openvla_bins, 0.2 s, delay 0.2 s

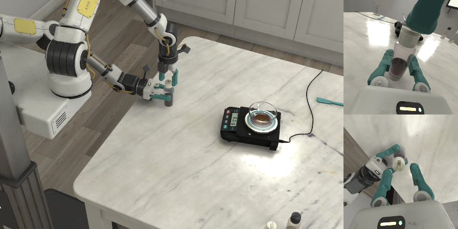R -13 -129 1774, -1 72 69, 84 39 -39, 39. L -12 -78 1832, 96 24 -17, -29 66 -69, 29. Camera 1265, 1 -72 -69

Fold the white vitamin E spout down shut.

135 129 129 128 128 128 137 128 128 128 128 128 128 71
